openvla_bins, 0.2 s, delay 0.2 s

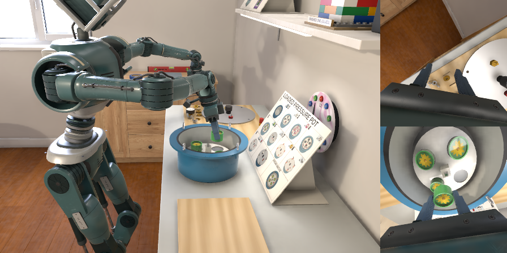R 100 26 1174, 24 90 36, 6 -38 92, 45. L 50 -221 1883, 12 84 53, 75 28 -60, 56. Base. Camera 635, 1 -92 -39

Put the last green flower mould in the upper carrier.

130 137 146 127 112 122 98 128 128 128 128 128 128 129 128 128 128
